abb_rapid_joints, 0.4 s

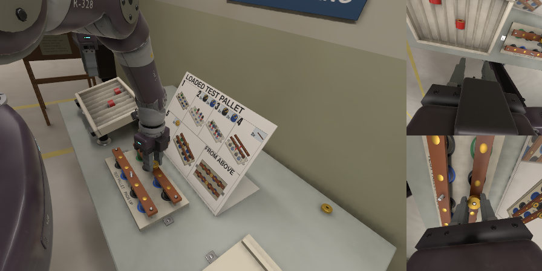R joints -44 54 28 66 0 32 116, 390 135 63, -1 -1 -100, 95 32 -1, 29. L joints 44 6 37 94 0 42 -44, 321 441 265, 1 0 -100, 0 -100 0, 40. Torso joints 853. Base. Camera 192 -302 514, 54 61 -57, 79 -60 11
T_ROB_R: MoveAbsJ [-44.4,53.6,28.4,66.1,0.2,32.3,115.8], vmax, fine, tool0;
T_ROB_R: g_MoveTo 28.6;
T_ROB_L: MoveAbsJ [44.1,6.3,37.2,94.0,0.3,42.2,-44.2], vmax, fine, tool0;
T_ROB_L: g_MoveTo 40.2;
Set_torso [853.3];
Set_base [0.0,0.0,0.0];

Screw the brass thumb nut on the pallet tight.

T_ROB_R: MoveAbsJ [-44.4,53.4,28.4,66.2,0.2,32.5,115.9], vmax, fine, tool0;
T_ROB_R: g_MoveTo 45.6;
T_ROB_L: MoveAbsJ [44.1,6.2,37.3,94.1,0.3,42.1,-44.2], vmax, fine, tool0;
Set_base [0.0,-0.1,0.0];
